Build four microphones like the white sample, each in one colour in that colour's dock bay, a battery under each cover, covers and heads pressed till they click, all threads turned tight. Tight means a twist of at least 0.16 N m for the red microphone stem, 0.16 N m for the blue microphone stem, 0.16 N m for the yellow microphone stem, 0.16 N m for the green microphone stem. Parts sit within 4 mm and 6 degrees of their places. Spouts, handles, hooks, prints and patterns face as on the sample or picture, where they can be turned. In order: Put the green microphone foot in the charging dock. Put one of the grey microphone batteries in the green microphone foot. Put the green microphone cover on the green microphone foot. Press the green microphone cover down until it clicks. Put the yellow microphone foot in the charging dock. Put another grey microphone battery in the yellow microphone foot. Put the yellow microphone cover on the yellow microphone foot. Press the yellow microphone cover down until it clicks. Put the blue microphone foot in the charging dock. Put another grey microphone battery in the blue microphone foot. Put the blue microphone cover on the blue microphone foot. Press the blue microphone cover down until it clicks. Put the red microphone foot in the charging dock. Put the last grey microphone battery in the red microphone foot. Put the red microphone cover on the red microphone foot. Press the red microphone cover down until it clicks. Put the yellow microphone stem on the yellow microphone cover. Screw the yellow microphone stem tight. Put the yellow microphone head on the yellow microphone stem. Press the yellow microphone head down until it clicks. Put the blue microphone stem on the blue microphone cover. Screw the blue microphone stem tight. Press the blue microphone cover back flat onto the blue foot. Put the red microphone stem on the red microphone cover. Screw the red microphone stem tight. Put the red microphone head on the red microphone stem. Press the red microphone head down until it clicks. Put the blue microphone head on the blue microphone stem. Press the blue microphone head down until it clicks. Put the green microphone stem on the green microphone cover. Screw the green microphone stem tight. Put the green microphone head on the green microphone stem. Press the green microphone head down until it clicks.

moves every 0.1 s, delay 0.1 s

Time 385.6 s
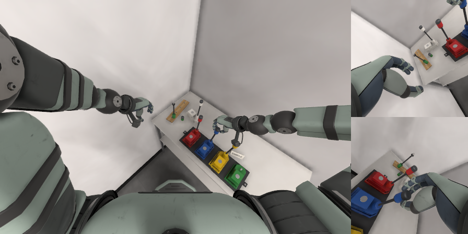C556 R552631318496600501442496581018t508522603i524551605m504555606r492536547e606533267 L466607323499600499450499414042t513488604i520434605m506434605r491466555e464506262 E500556

Rt504494501i497511500m501506500r500500505
Rt503498501i497504500m501502500r500499505
Ri497500500r500499504
Rr500499503
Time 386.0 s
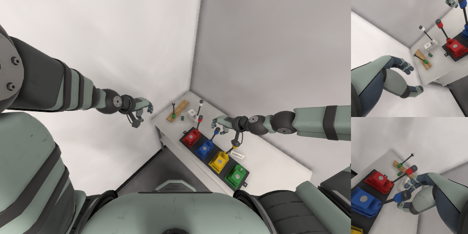C556 R552632318495600501442496581033t512516604i521562605m505562606r492535553e606533267 L466607322499600499450499414042t513488604i520434605m506434605r491466555e464506262 E500556

R499495499i499499500
R499491500500500499500t500501500r500500501
R499487500499500498500r500500501
R498486499499499497500
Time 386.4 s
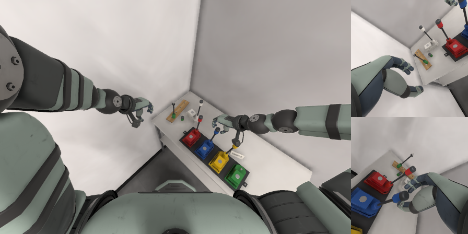C556 R552629318496600501442497581031t512517604i520561605m505561606r492534555e605531266 L466607322499600499450499414042t513488604i520434605m506434605r491466555e464506262 E500556

R498487498500500497500
R499489498500500498500
hold
hold
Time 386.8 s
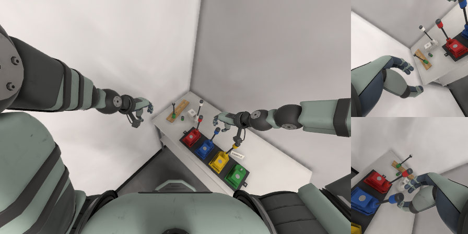C556 R552625318499600500441499581031t512518604i520561605m505561606r492534555e603526264 L466607323499600499450499414042t513488604i520434605m506434605r491466555e464506262 E500556

hold
R499499499
R499499499500500499500t500502500i500499500m500498500
Rt500505500i500495500m500494500
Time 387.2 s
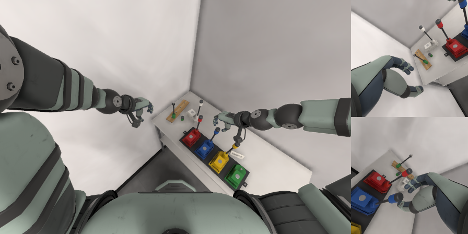C556 R552625318499600500441500581031t512518604i520561605m505561606r492534555e602526263 L466607323499600499450499414042t513488604i520434605m506434605r491466555e464506262 E500556

Rt500508500i500492500m500491500
Rt500511500i500490500m500489500
Rt500505500i500495500m500494500
Rt500504500i500495500m500495499
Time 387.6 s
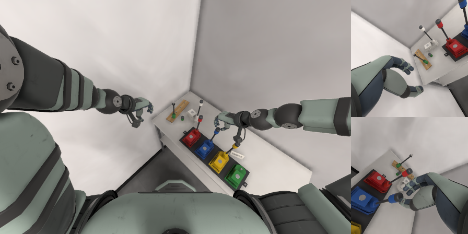C556 R552625318500600500441500581013t512526605i520553605m505551606r492534555e602526264 L466607322499600499450499414042t513488604i520434605m506434605r491466555e464506262 E500556

Rt500501500i499500500m500499499
Rt501513496i499494498m500493497r500500499
Rt500501500i500499500m500499500r500499500
Rt501506498i500498499m500498499r500499500
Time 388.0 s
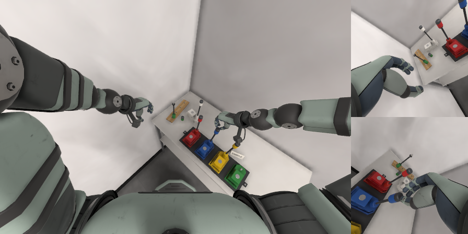C556 R552625318500600500441500581002t513533603i519549604m505547604r492534555e602526264 L466607323499600499450499414042t513488604i520434605m506434605r491466555e464506262 E500556

Rt502518492i498491497m500492496r500500499
Rt500498501i500500501m500502501r500501500
Rt501508497i499496499m500496499r500501499
R499503499t499492503i501502501m500504502r500500501
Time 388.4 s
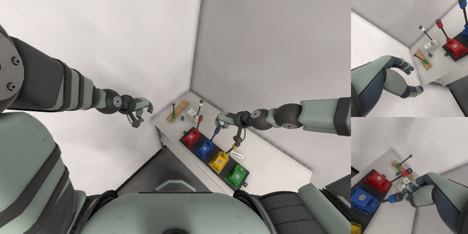C556 R552625318500600500441500581000t513537602i519547605m505545604r492534555e602526264 L466607323499600499450499414042t513488604i520434605m506434605r491466555e464506262 E500556

R499507499
R499508499
R499507499
R499507498
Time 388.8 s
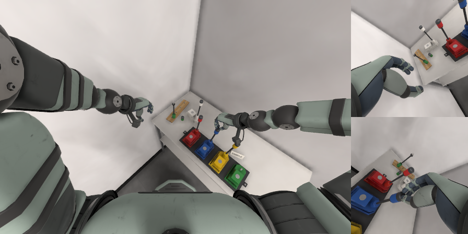C556 R552627318500600500441500581003t512532604i520548605m505547604r492534555e602527265 L466607323499600499450499414042t513488604i520434605m506434605r491466555e464506262 E500556

R499510497t500498500m500502501
R500513498499500499500m500503502
R500515498
R501515498t501499501m500504503
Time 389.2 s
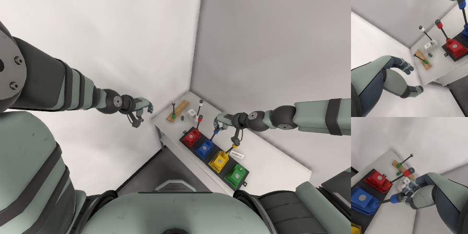C556 R551628320500600501441499581004t512530604i520548605m505546603r492534555e602528268 L466607323499600500450499414042t513488604i520434605m506434605r491466555e464506264 E500556

Rt502506499i499497499m500501501
R502509498r500500498
R502504498
R501497498
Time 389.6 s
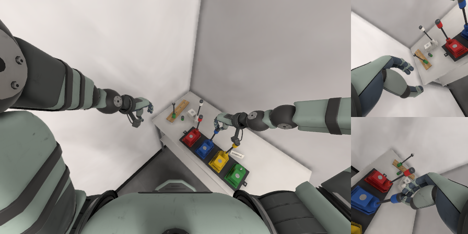C556 R552627319501600500441500581003t511530604i519546605m505546603r492534555e602527268 L466607323499600499450499414042t513488604i520434605m506434605r491466555e464506264 E500556

R501492498r500501499
R500492498r500501499
Rt500496501i501503501m500502501r500500502
hold
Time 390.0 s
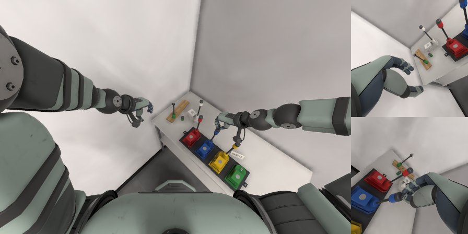C556 R552625318501600499441501581000t513535603i519545604m505546604r492535553e601526264 L466607322499600499450499414042t513488604i520434605m506434605r491466555e464506262 E500556

hold
hold
hold
hold
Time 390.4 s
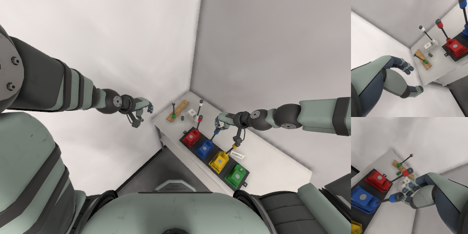C556 R552625318501600500441501581005t513531604i520548605m505548605r492534555e601526264 L466607323499600499450499414042t513488604i520434605m506434605r491466555e464506262 E500556

R498500499
hold
hold
hold
R492491502500499500500t500495500i500504500m500504500
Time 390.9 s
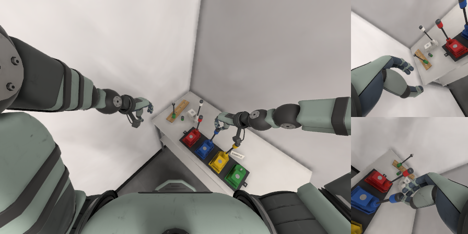C556 R552625318501600500441501581005t513531604i520548605m505548605r492534555e601526264 L466607322499600499450499414042t513488604i520434605m506434605r491466555e464506262 E500556

R483483506500498500500t500492500i500508500m500508500
R467485513500496500500t500489500i500510500m500511500
R454494520500494500500t500489500i500511500m500511500
R446502526500493500500
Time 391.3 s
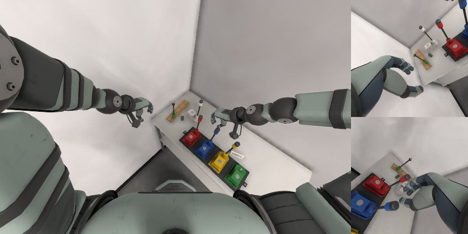C556 R545621321501600500439501579018t513524604i520555605m505555605r492534555e595522267 L466607323499600499450499414042t513488604i520434605m506434605r491466555e464506262 E500556

R446507529500493500500
R449509531500493501500
R453509534501493501500
R457509538501494501500
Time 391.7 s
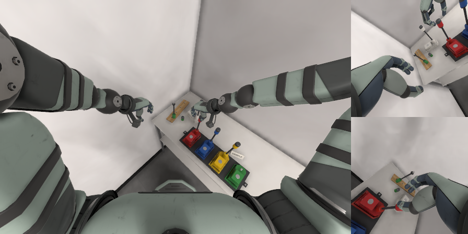C556 R524624333501600499431502573033t513517604i520562605m505562605r492534555e578523284 L466607322499600499450499414042t513488604i520434605m506434605r491466555e465506262 E500556

R460510542501494500500
R464511546501493500500
R468511549501493500500
R472512550500493501500
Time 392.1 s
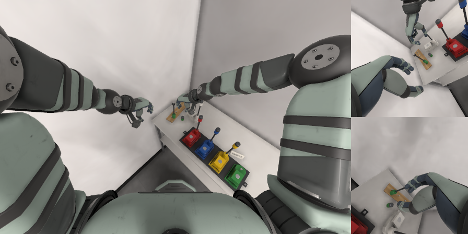C556 R507628350501600499424501566033t513517604i520562605m505562605r492534555e563532297 L466607322499600499450499414042t513488604i520434605m506434605r491466555e465506262 E500556

R476514548500494501500
R482517538501495501500
R489516527502496500500
R495510513
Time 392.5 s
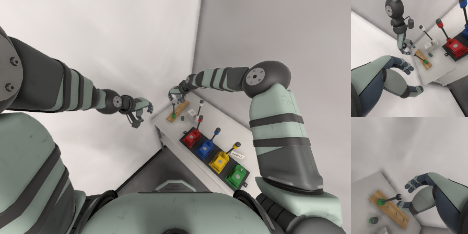C556 R496635369500600498419501558033t513517604i520562605m505562605r492534555e551548305 L466607322499600499450499414042t513488604i520434605m506434605r491466555e465506261 E500556

R499503504
hold
hold
hold
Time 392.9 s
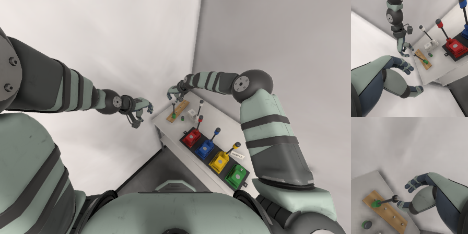C556 R495638373500600499418500557033t513517604i520562605m505562605r492534555e549554307 L466607322499600499450499414042t513488604i520434605m506434605r491466555e465506261 E500556

hold
R501499499
hold
hold
hold
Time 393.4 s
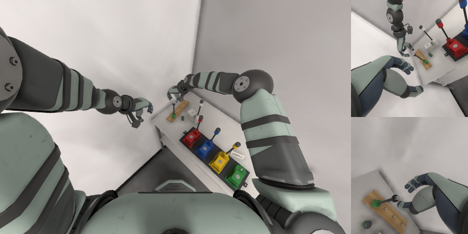C556 R495637373500600500418500557033t513517604i520562605m505562605r492534555e549553307 L466607322499600499450499414042t513488604i520434605m506434605r491466555e465506261 E500556

R501508498
R502518498
R502525498499500500500
R501522499
R500514499
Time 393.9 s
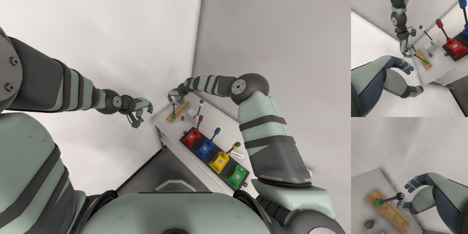C556 R496644373500600499418500557033t513517604i520562605m505562605r492534555e549558308 L466607322499600499450499414042t513488604i520434605m506434605r491466555e465506262 E500556

hold
hold
hold
hold
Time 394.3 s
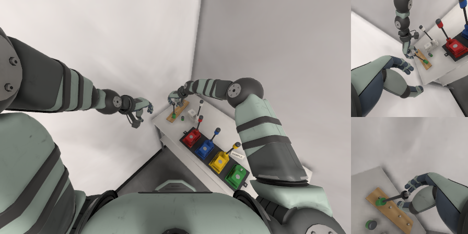C556 R495647373500600499418500557033t513517604i520562605m505562605r492534555e548561309 L466607322499600499450499414042t513488604i520434605m506434605r491466555e465506261 E500556

hold
Rt500503500i500497500m500497500
Rt500505500i500496500m500495500
R500499498i500496500
Rt500504500i500496500m500495500
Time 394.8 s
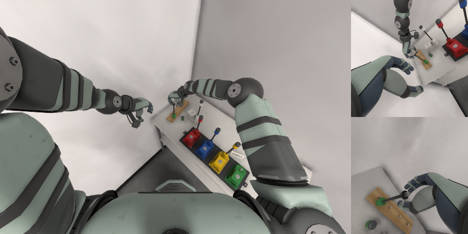C556 R496647373500600499418500557029t513519604i520560605m505560605r492534555e548561309 L466607322499600499450499414042t513488604i520434605m506434605r491466555e465506261 E500556

Rt500503500i500496500m500495500
Rt500503500i500496500m500495500
Rt500503500i500496500m500495500
Rt500503500i500496500m500495500
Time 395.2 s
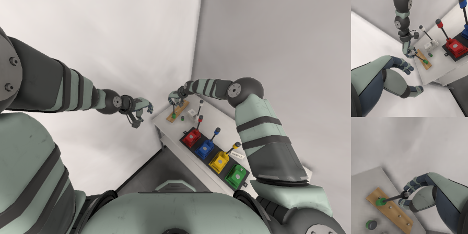C556 R495647373500600499418500557019t513523604i520555605m505554605r492534555e548560309 L466607322499600499450499414042t513488604i520434605m506434605r491466555e465506261 E500556

Rt500503500i500495500m500495500
Rt500499500i500495500m501500500
Rt500502500i500499500m500499500
Rt500507498i499499499m500498498r500500499
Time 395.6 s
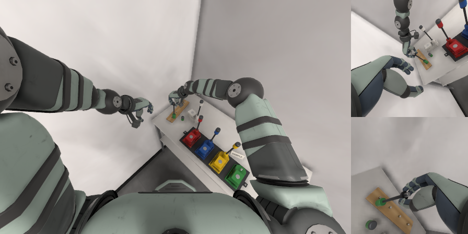C556 R495647373500600499418500557015t513523605i520552606m505550606r492534555e548560309 L466607322499600499450499414042t513488604i520434605m506434605r491466555e465506261 E500556

Rt501510498i499499499m500496498r500500497
Ri499497499
R500495499i500496499m500496499
R500487499i500495499r500500498
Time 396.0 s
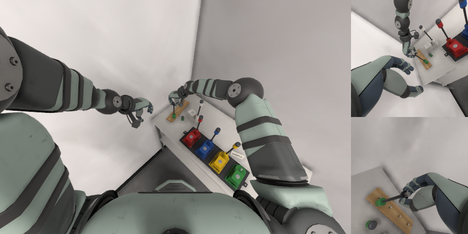C556 R496647373500600499418500557014t513525604i520552605m506550605r492534553e548560309 L466607322499600499450499414042t513488604i520434605m506434605r491466555e465506261 E500556

R502475497500494500500m499495499r500500498
R506464493500485500500t500508498r500500498
R512458486501476500500t500509497i499495498m500495498r500500498
R520454477500468500500t500510497r500500498
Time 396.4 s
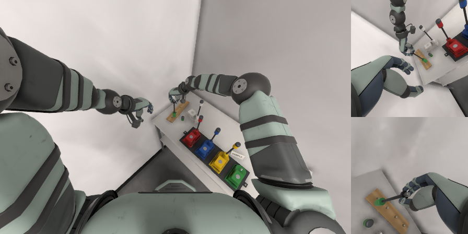C556 R497639372500600499413501549013t513525604i521552606m505550606r492534551e550555307 L466607322499600499450499414042t513488604i520434605m506434605r491466555e465506261 E500556

R524462473500466500500t501511497i498494498r500500498
R522479476500470500500r500501498
R515494483499480500500
R506499492499491500500m499495498
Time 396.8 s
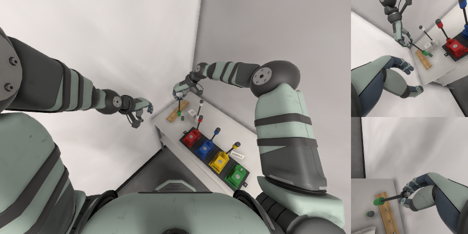C556 R505624363500600500400500507013t513525604i520552605m506550605r492534549e557546305 L466607322499600499450499414042t513488604i520434605m506434605r491466555e464506262 E500556

R501500497
Rr500501499
hold
hold
